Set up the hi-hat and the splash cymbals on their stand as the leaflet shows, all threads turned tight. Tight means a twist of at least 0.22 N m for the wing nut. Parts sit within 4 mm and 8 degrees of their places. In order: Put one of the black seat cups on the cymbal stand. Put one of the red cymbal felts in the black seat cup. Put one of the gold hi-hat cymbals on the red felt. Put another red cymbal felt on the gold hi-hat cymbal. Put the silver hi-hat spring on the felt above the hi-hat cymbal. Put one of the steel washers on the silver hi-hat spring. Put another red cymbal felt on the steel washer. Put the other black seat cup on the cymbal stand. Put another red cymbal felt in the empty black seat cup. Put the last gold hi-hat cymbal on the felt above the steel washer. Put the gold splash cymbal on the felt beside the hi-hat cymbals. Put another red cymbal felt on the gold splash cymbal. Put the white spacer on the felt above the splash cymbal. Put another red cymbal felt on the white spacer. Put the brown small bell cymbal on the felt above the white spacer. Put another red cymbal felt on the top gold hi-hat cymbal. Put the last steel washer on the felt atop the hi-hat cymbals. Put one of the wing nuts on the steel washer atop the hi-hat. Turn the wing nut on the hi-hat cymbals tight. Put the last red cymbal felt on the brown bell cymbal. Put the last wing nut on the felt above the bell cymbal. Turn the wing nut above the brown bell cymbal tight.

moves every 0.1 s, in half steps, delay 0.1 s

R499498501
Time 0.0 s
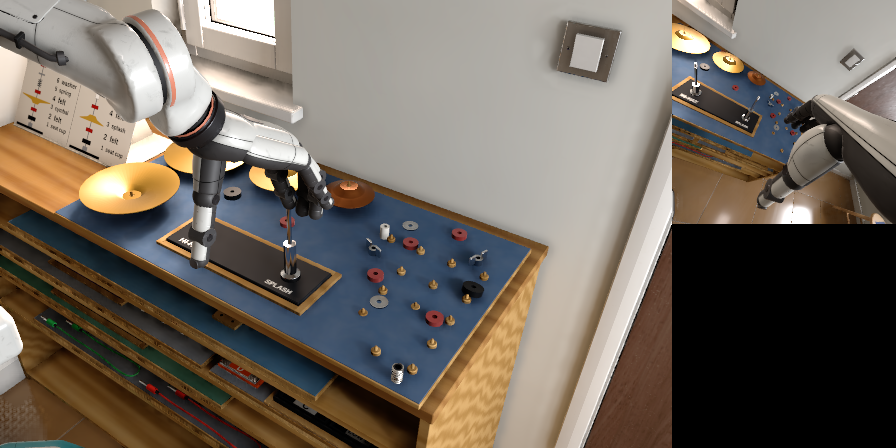C535 R475621418500600500565500576136t521485675i530648677m506649678r482650673l460647646e360536413

B501496501
B503487503
B505475507
R503502497 B508463510
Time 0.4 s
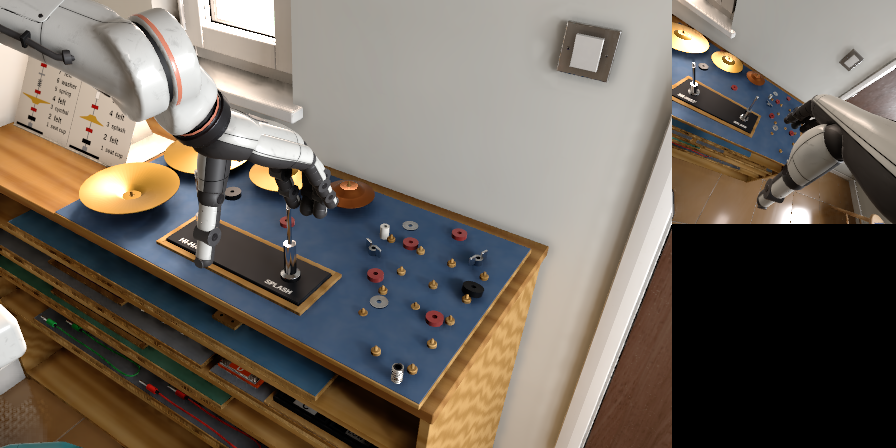C535 R478621417500600500565500576136t521484675i530648677m506649678r482650673l460647646e361536412

B511453513
B513445515
B514440516
B514439516
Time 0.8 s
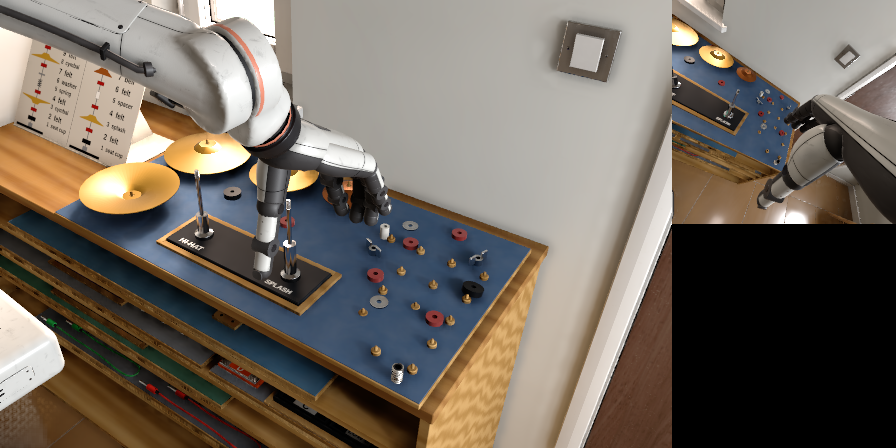C535 R497621413500600500562500579136t521484675i530648677m506649678r482650673l460647646e379536404

B514440517
B513443516
B511449514
B509458512
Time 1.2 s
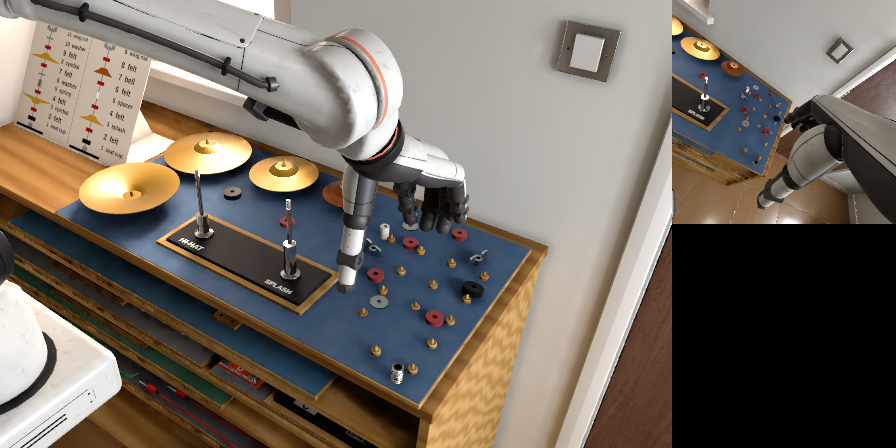C535 R521621408499600500558500582136t521484675i530648677m506649678r482650673l460647646e403536394

B507468509
B505480505
B502492502
hold
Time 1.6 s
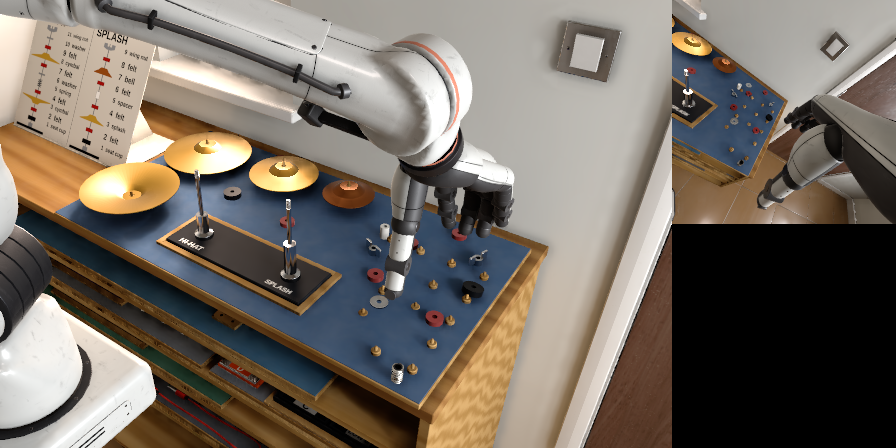C535 R532621407499600500556500583136t521484675i530648677m506649678r482650673l460647646e417536388

hold
hold
hold
hold
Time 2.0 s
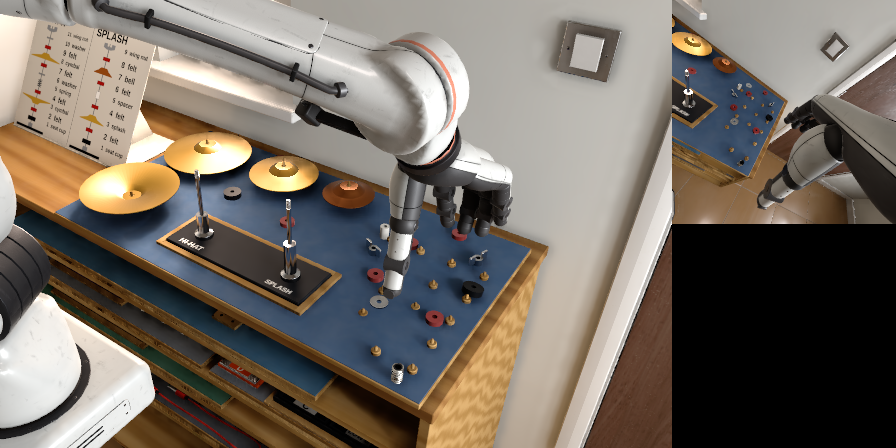C535 R531621407499600500556500583136t521484675i530648677m506649678r482650673l460647646e417536388

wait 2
Ri499500500m500491500r500498500
Ri496500500m500463493r500472500l501489505
Ri493500499m501428466r501427480l505450508
Ri493500499m503426436r503412438l510414480
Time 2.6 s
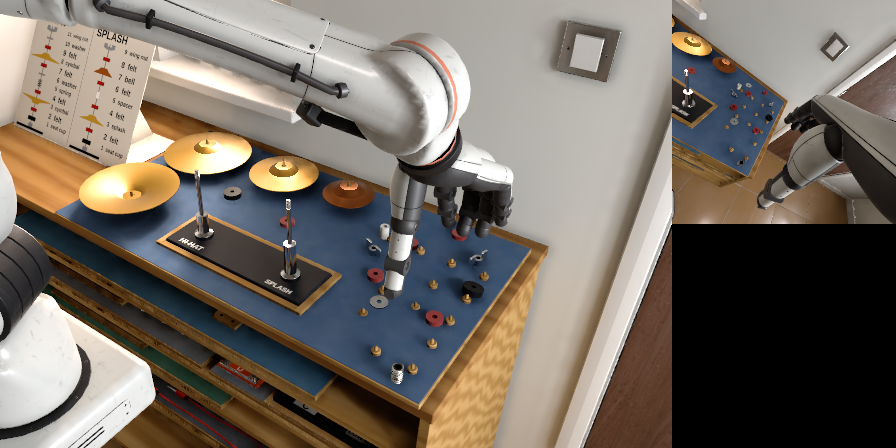C535 R531621407499600500556500583136t521485675i529648677m506636677r482643673l460645647e417536388

Rm503454443r503441426l509423439
Rr502480445l506459436
Rm501497490l501495459
Rm500499492r501500493l500502491
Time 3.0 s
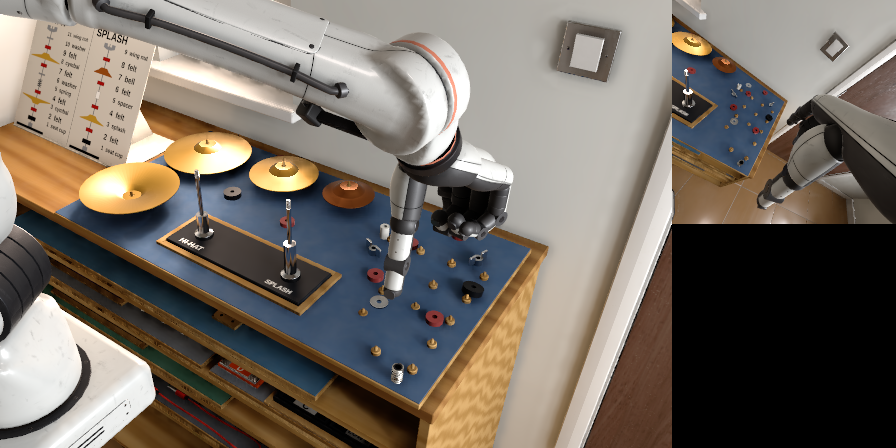C535 R531621407500600500556500583100t521484675i522648676m508563613r485557601l470553599e417536388

Rl501500497
Rm500500496l501500497
Rl501500497
Rl500501498
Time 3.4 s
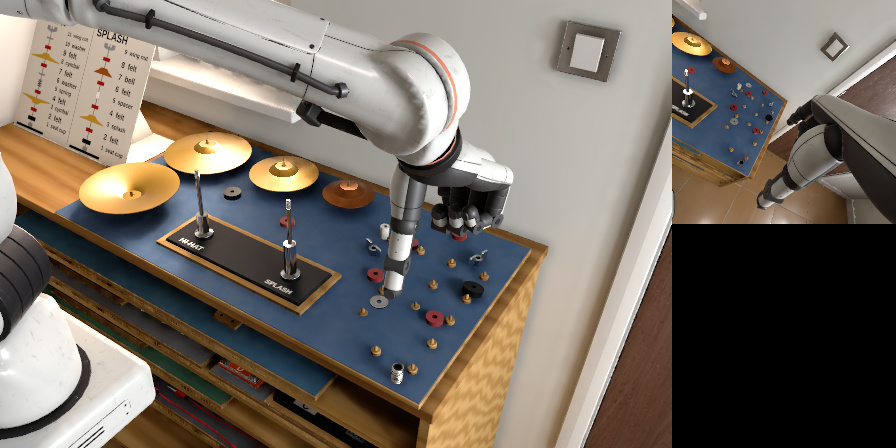C535 R531621407500600500556500583100t521484675i522648676m509562606r486557594l470554587e417536388

Rl500501499
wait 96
R496498504i500498501
R481500529500496500500t500506501i500487502
R464500558500490500500t500511501i500481502
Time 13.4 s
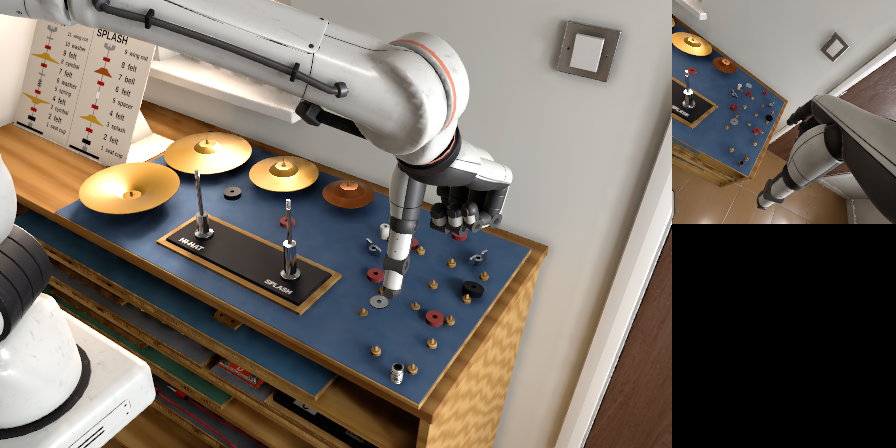C535 R530621408499600500556500583099t521484675i522648676m509562606r486557594l470555585e417536388

R450500577500482500500t500512501
R444502588500476500500t500513500i500489500
R441504594501472499500t500513500i500489500
R439506595503468500500t500513500i500488500
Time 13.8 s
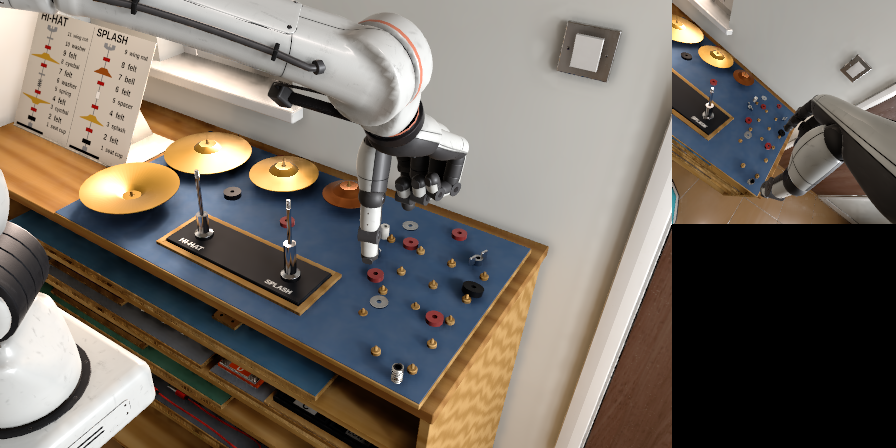C535 R520622425500600500543500590073t522500677i522627678m509562606r486557594l470555585e410535390

R441508594501468501500t500513500i500489500
R441512594501466501500t500512500i500488492
R441512594504464501500t500510499i500488486
R441514594504464501500t500509494i502488479
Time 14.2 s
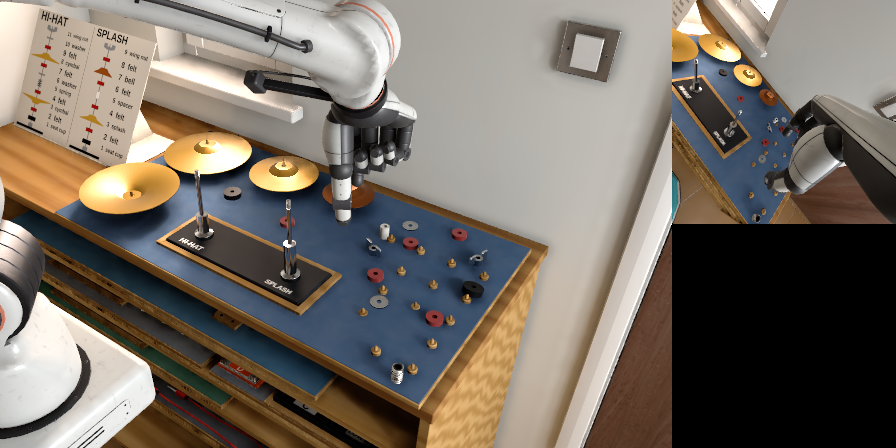C535 R507624446500600499519501598049t522516677i522610674m509562606r486557594l470555585e408534391

R444518594504464501500t500510487i502492485
R444522594504464501500t500509485i501497493
R442524593503462503500t500504491i500499499
R442524590504462501500t501505490
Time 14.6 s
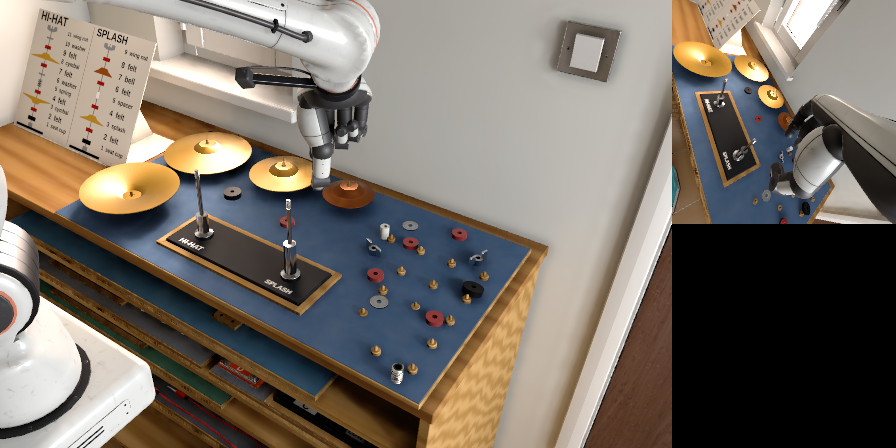C535 R494628466500600500491500600031t522528663i524600656m509562606r486557594l470555585e411535394

R444528588504462501500t501504493
R442530590504462501500t501504494
R442530593504462501500t500499502i500498499
R444530588504464501500t500501503i501496499m500500497r500501498l500500498
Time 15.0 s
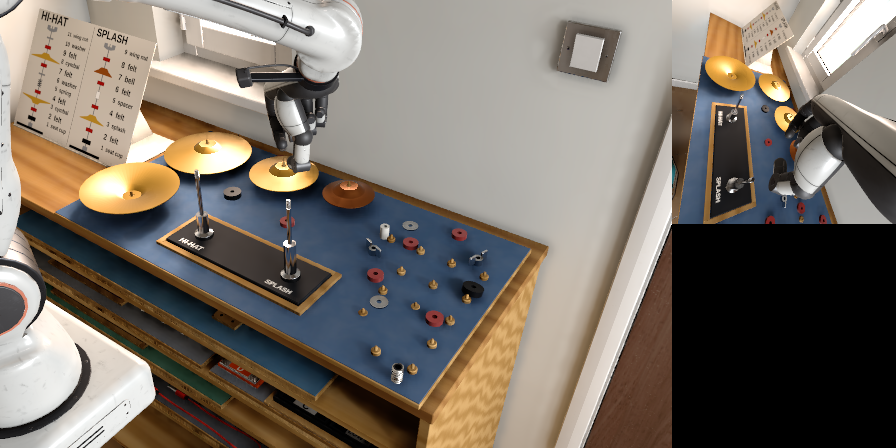C535 R481635486500600501463499593027t523533655i524600657m509562606r486557594l470555585e418536401

R442530590503462503500t500499501i500499500m500500499r499500500l501500500
R444530588501464501500t500503498i500499500m500500499r500500499l500500499
R444532591503466500500t501501497i500503501m500500502r500500501l500500501
R442532590504468501500i500502500
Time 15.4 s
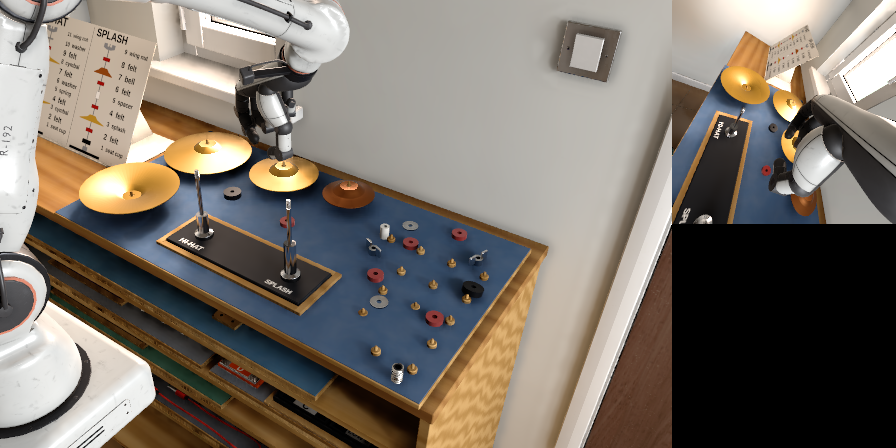C535 R469642506499600500438499579025t523533656i524597656m509562604r486557593l470555584e425541413

R444530588504468501500m500500501
R444532591504470501500
R445532587504474501500
R451528579503478503500
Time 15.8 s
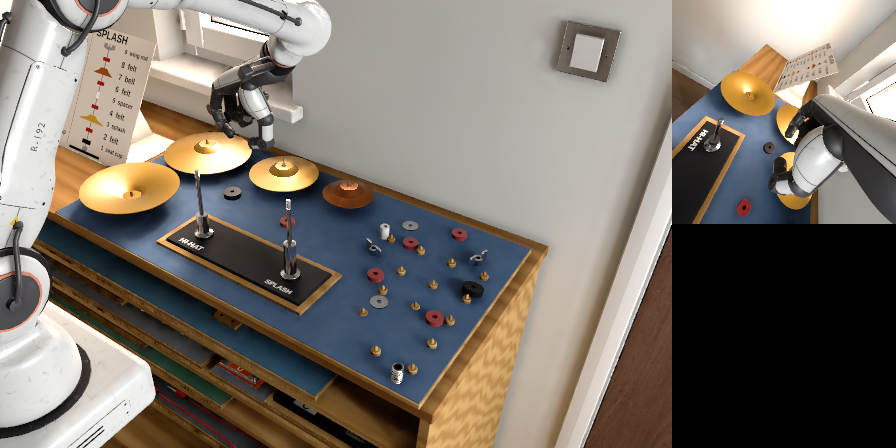C535 R456649526498600500422499562026t524534655i524599656m509562606r486557593l470555585e430548428

R461520563504484501500
R471516545504492501500
R486506522
hold
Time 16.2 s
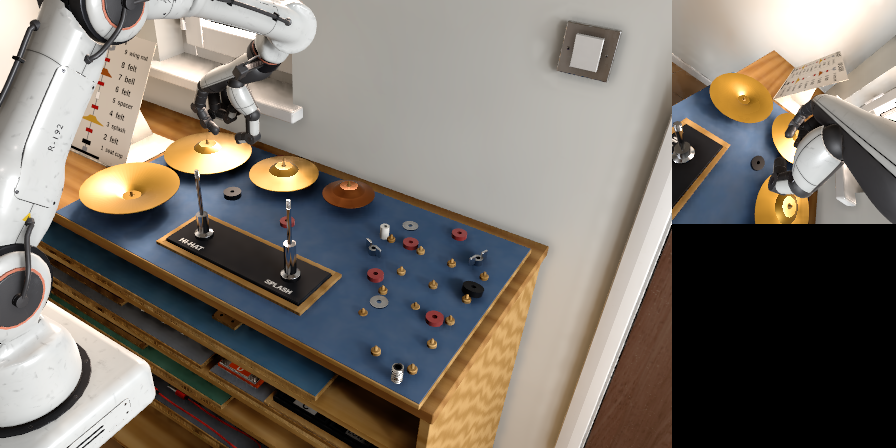C535 R448653538497600501415498553026t524534655i524599656m509562606r486557593l470555585e431556440

hold
hold
hold
R500498497500500500500
R500502497
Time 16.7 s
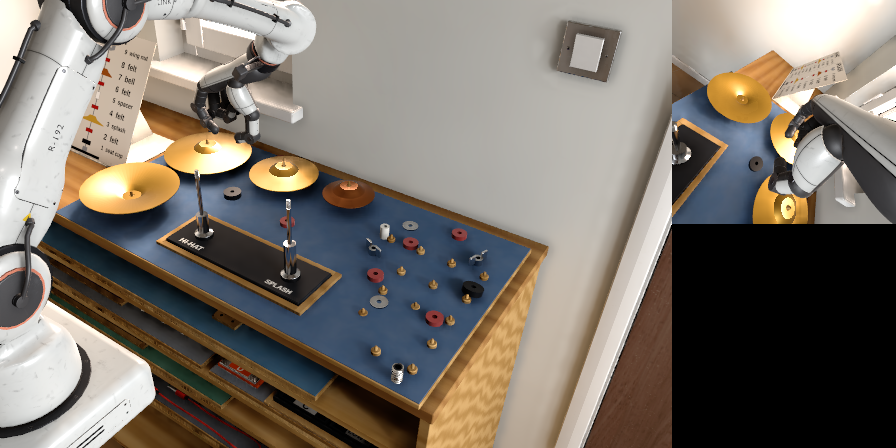C535 R448653539497600502416497554026t524534655i524599656m509562606r486557593l470555585e431556440

R500512497e501514501
R500526497e500530500
R500540497e500542500
R500548500e501546501
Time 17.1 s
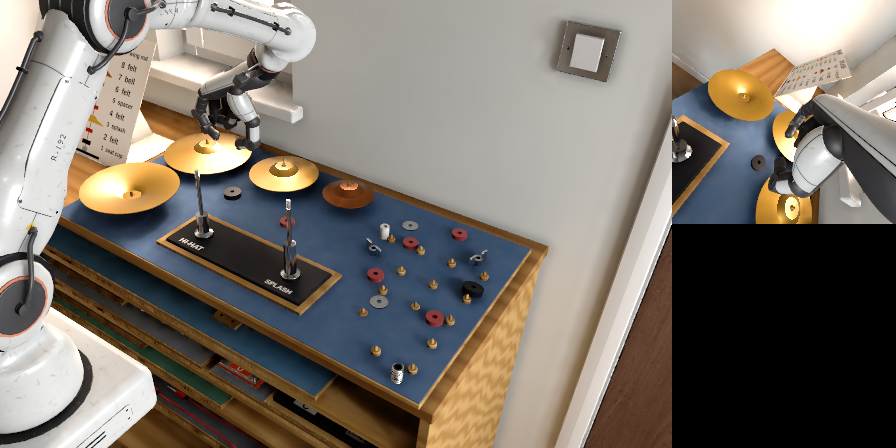C535 R448658539497600501416497554026t524534655i524599656m509562606r486557593l470555585e431559440

R500552500e501546504
R500542497e501542501
R500538497e500540500
R500536497e500540500
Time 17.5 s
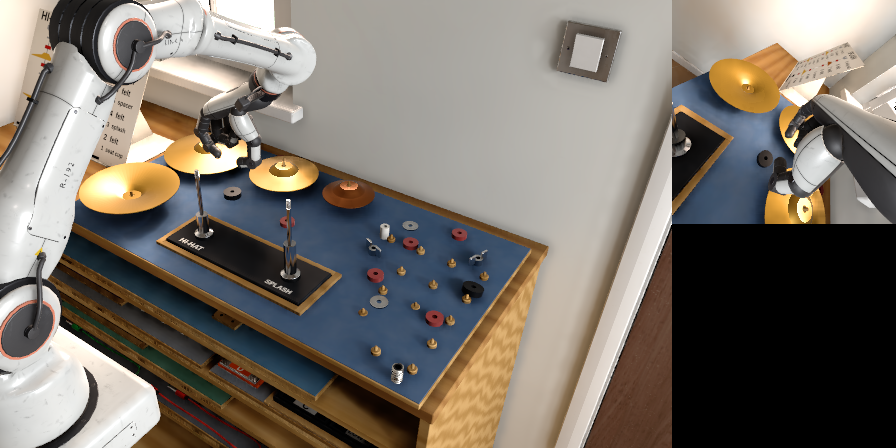C535 R448668539497600501416497554026t524533655i524599656m509562606r486557593l470555585e431569441

R500538497e500540500
R500536497e500540500
R500538497e500540500
R501536499e500540500
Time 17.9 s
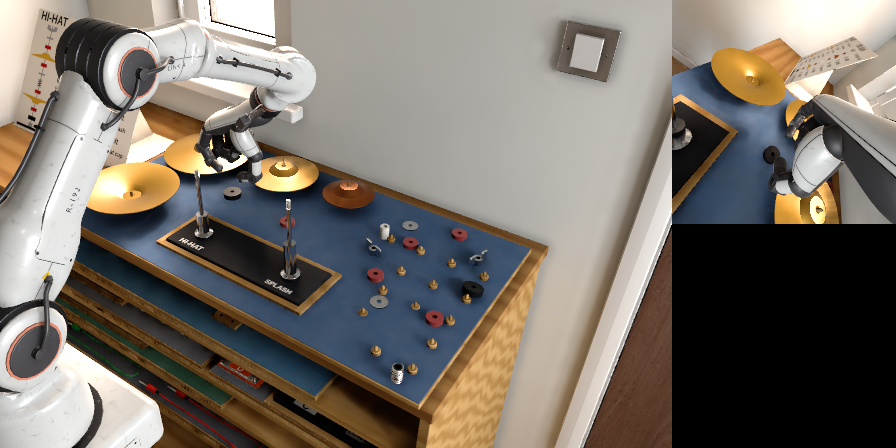C535 R448677539497600501416497554026t524533655i524599656m509562606r486557593l470555585e431577441

R500530500e499540499
R499518499e497532497
hold
R500498497
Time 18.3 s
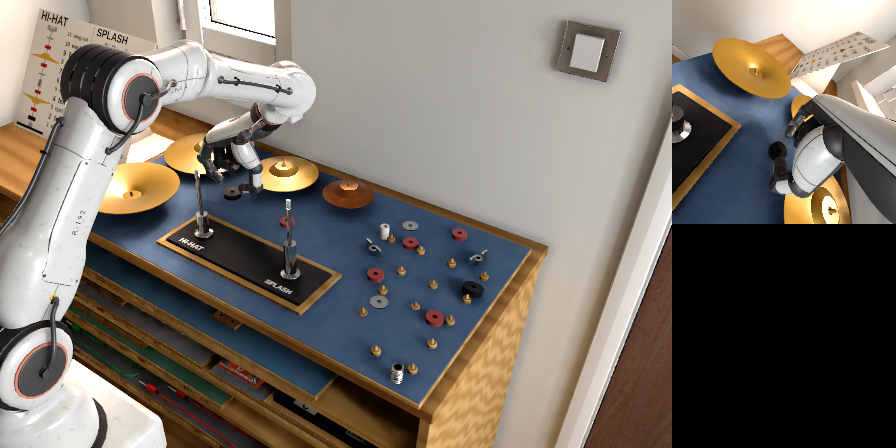C535 R448683539497600502416497554026t524533655i524599656m509562606r486557593l470555585e431586440

hold
hold
hold
hold
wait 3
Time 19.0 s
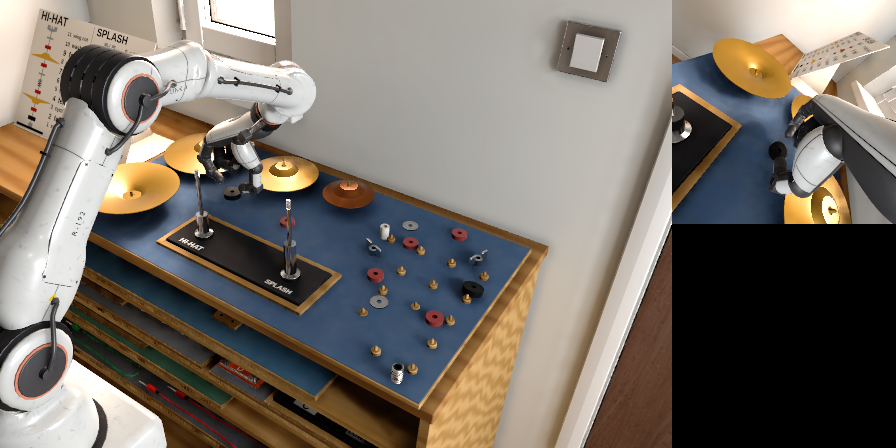C535 R448683539497600501416497554026t524533655i524599656m509562606r486557593l470555585e431586440

hold
hold
hold
R500498497
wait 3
R499502496
R499508496
R500510497
R500508497
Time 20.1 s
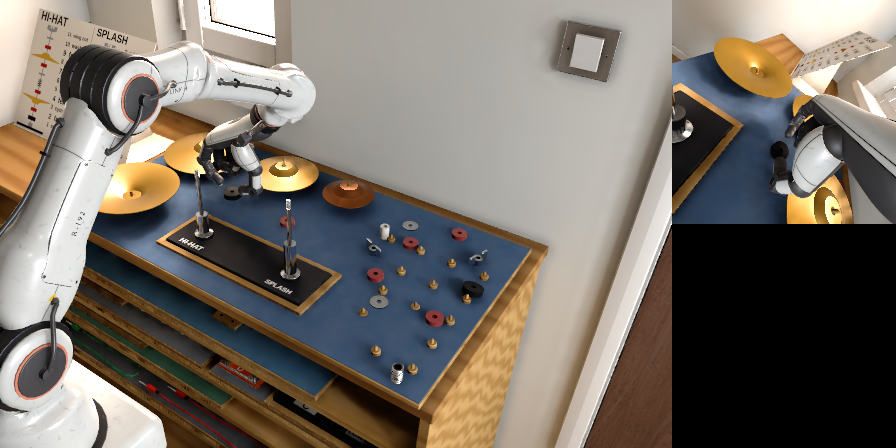C535 R448684538497600501416497554026t524533655i524599656m509562606r486557593l470555585e431586440

R500508497
R500508497
R499510499
R499510499
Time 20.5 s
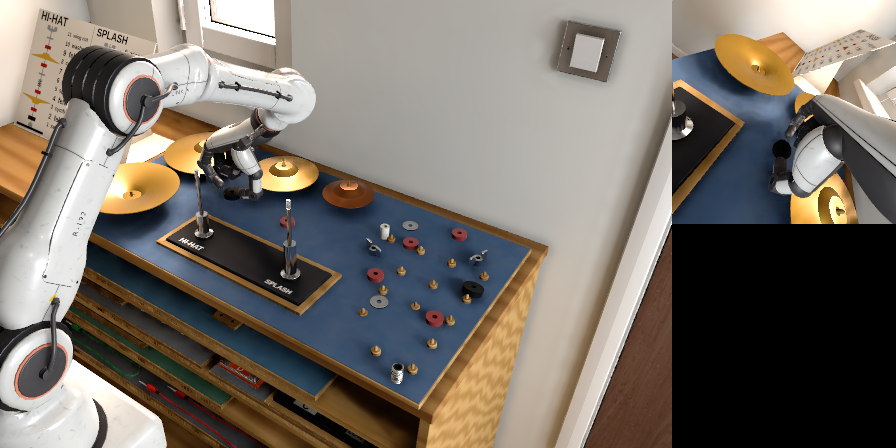C535 R448686538497600501416497554026t524533655i524599656m509562606r486557593l470555585e431586441

R500508497
R500508497
hold
R500498497
hold
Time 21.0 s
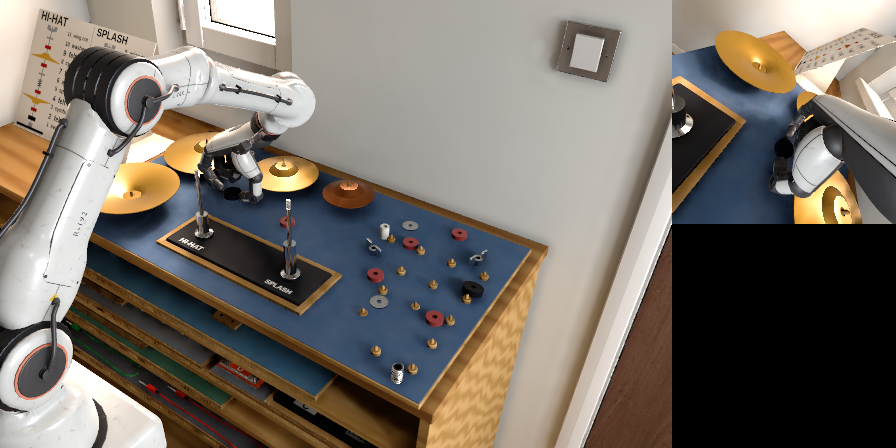C535 R448688538497600501416497554026t524534654i524599656m509562606r486557593l470555585e432587441

hold
R499498499
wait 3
Rt499500501
R500498500
hold
Rt500501500
hold
Rt500504500i500498500
Rt501506500i500495501
hold
Ri501495500
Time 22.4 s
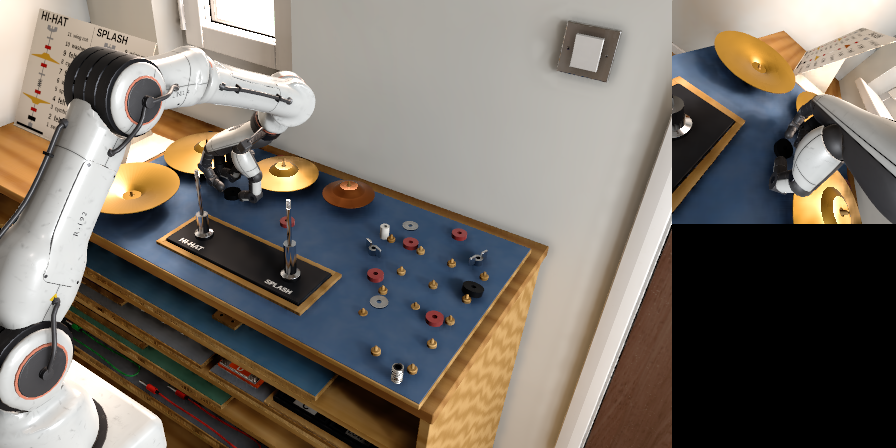C535 R448688539497600501416497554022t523536655i524598656m509562606r486557593l470555585e432587441

R500498497i501494500
Rt499497499i500499499
Rt500499499i500498499m500500499r500500499l501500499
Rt500503498i500497498m500500496r500500496l501501497
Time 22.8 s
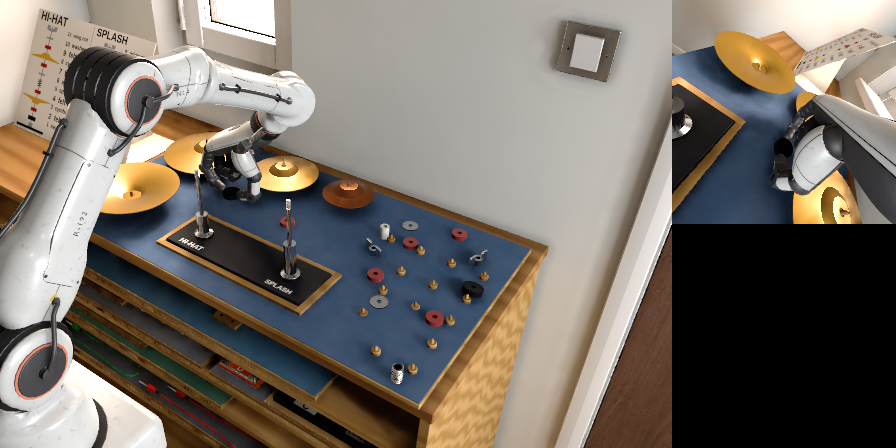C535 R448688538497600501416497554018t524538655i524593657m509562605r486557593l470555585e432587441

Rt501505498i501495498m500499495l501501496
R499492499m500500495r500500496
R499480496501502499500t500506499i501494498m500500495r500500496l501501496
R496458490501506499500m500500496r500500496
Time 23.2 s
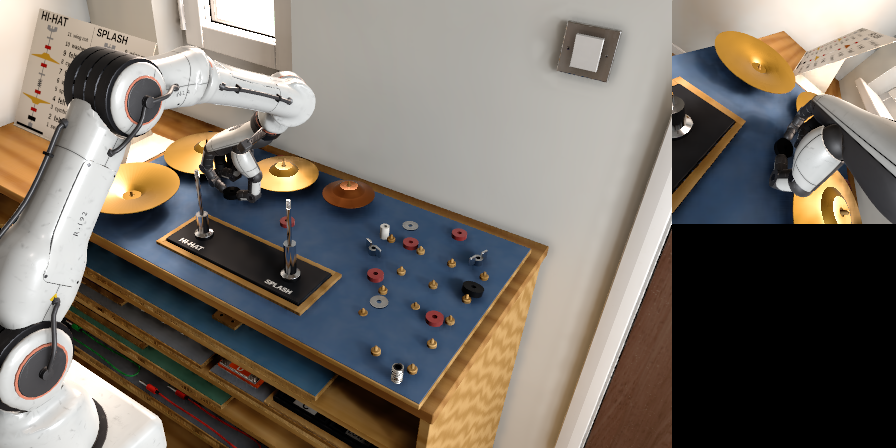C535 R448688538497600501416497554017t524538654i525592656m509561600r486557590l470556581e432587441

R493440482500514500500m500500496r500501496l500501497
R490430476500524500500m500500496r500501496l500501497
R489428472500532500500m500500496r499501496l500501497
R490432470500534500500m500500496r499501496l500501497
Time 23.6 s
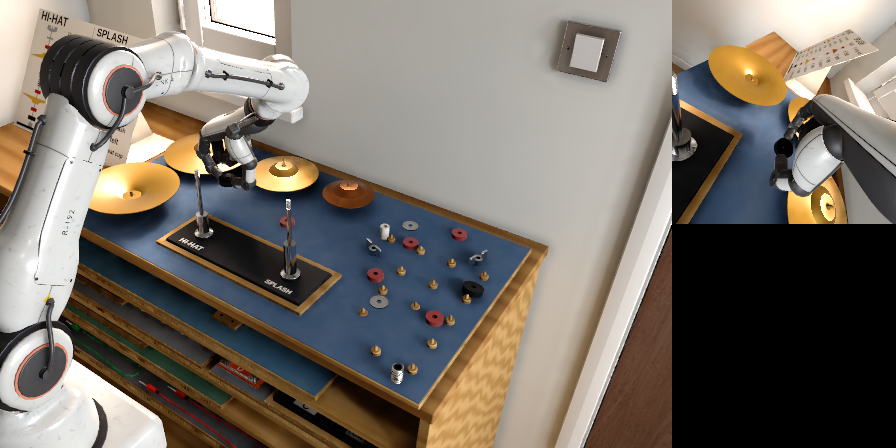C535 R447676535498600502422497562016t524539654i525592656m509562595r486558585l470558577e427579433

R492440469500534500500m500501496l500501497
R492444466500534500500
R491444465500536500500m500502498r500502498
R491448462500536500500
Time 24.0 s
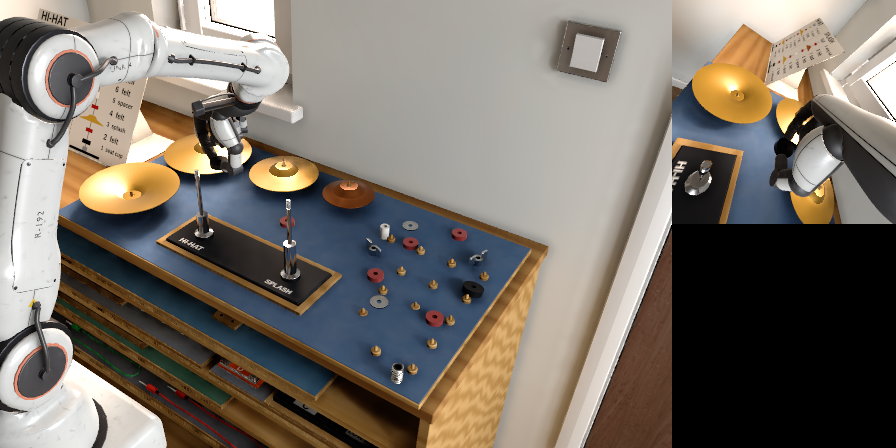C535 R445663529499600503441497581017t524539654i525592656m509562590r486559581l469559573e418570418

R491450459500534500500
R489454455500534500500
R491458450499534499500
R492464443499534499500
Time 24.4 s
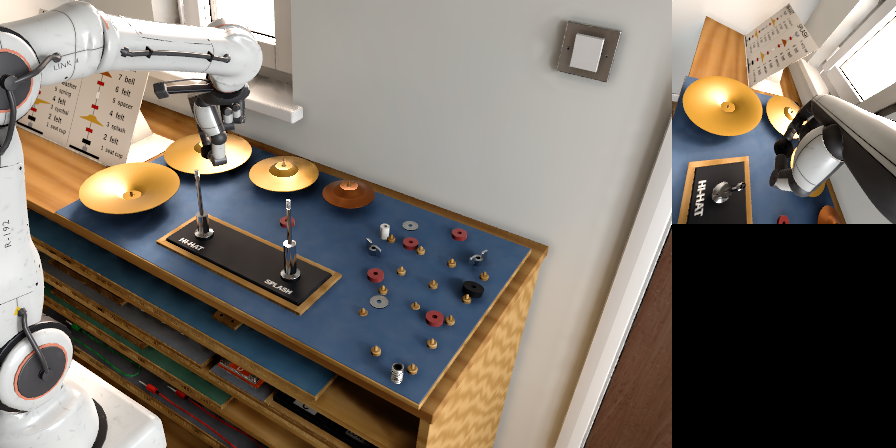C535 R443652520499600503466496594017t524539654i525592656m509564589r486560580l469559573e408565402

R492470438500534500500
R492480432500532500500
R495488432497528500500
R499498445497518500500
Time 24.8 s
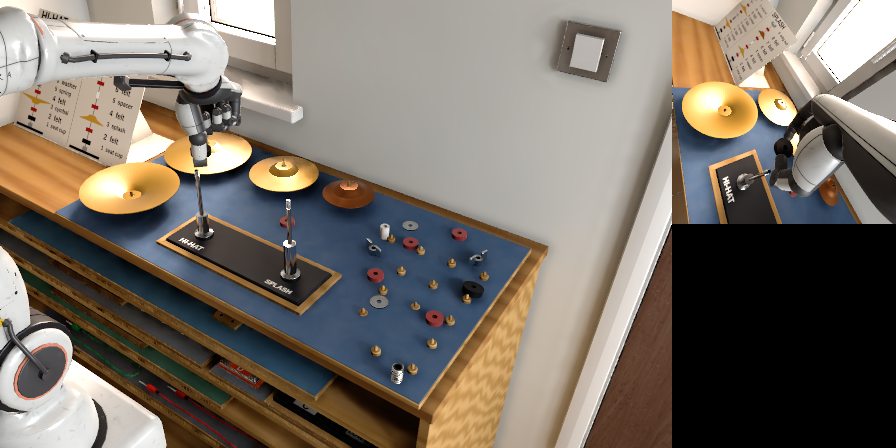C535 R441646507499600504491496600017t524539654i525592656m509564589r486560580l469559573e398564385

R500502460
R500504477
R502502490
hold
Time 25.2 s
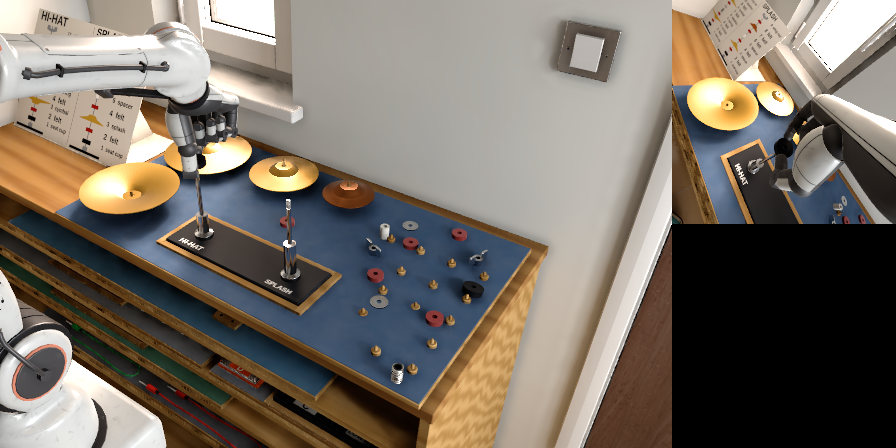C535 R441646498500600504500496600017t524539654i525592656m509564589r486560580l469559573e392565376

hold
R499500499499500499500
hold
R501498499
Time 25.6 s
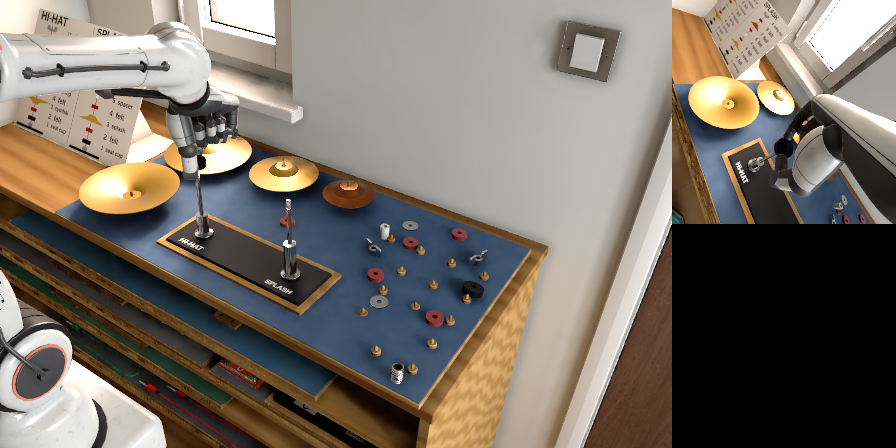C535 R441647498500600503499497600017t524539654i525592656m509564589r486560580l469559573e392565376

hold
hold
hold
R499502499
R501506499
